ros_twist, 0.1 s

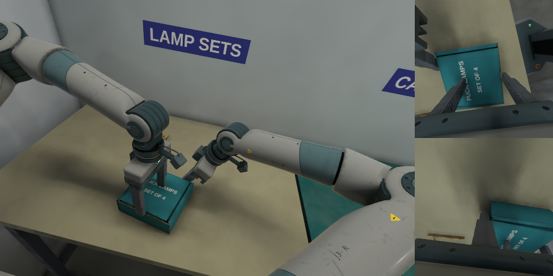R 515 -153 37, 8 45 -89, -98 18 0, 0. L 407 -79 72, -1 0 -100, -98 20 1, 92. Camera 85 -230 585, 77 5 -63, 17 -98 13

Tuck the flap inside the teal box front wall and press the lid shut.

right_twist: {linear: {x: 0.000, y: 0.000, z: 0.000}, angular: {x: 0.00, y: 0.00, z: 0.00}}
right_gripper: {position: 0.000}
left_twist: {linear: {x: 0.000, y: 0.000, z: 0.000}, angular: {x: 0.00, y: 0.00, z: 0.00}}
left_gripper: {position: 0.093}
